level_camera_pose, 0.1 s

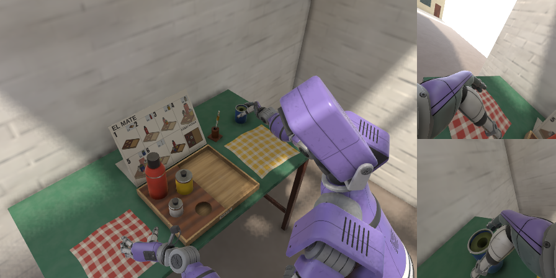R 187 1081 1378, -73 57 36, 44 0 90, 96, tips 15 -9 124, 21 101 126, 4 103 126, -13 103 122. L -229 982 574, -31 50 81, 93 -1 36, 95, tips 15 8 124, 21 -102 126, 4 -102 126, -12 -102 122. Base. Camera 1154, 0 68 73, 100 0 0
R547770595427557536544500590096t500500500i500500500m500500500r500500500 L443745393469550581593499536095t500500500i500500500m500500500r500500500 B500500500

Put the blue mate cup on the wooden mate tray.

R545772595427558537545500589096i500502500
